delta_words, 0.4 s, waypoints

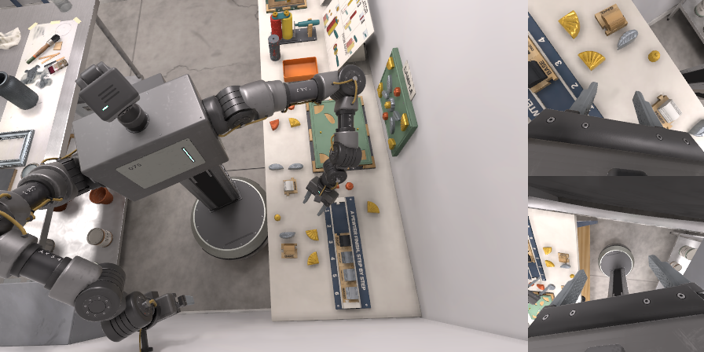R -348 836 -45, 0 100 0, -92 0 -39, 110. L 62 1166 315, -35 86 -36, -71 1 70, 64. Base. Camera 1247, -11 93 36, 99 11 0

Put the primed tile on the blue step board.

R right 0 L left 66 down 3 away 76 tipaway 5 cw 28 tipright 7 B500500500
